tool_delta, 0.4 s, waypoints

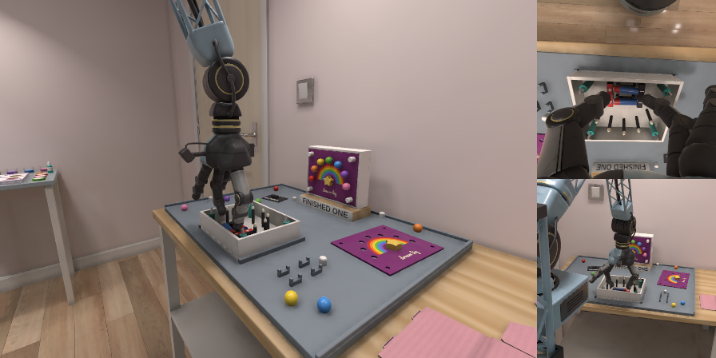R -90 197 547, -1 100 2, -59 -3 81, 53, tips 0 -39 176, 30 124 157, 0 37 178, -30 124 157. Camera 280, 0 22 98, 100 1 0

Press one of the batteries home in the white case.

R489501497500500501470t500516500i500499501m500483500r500500500
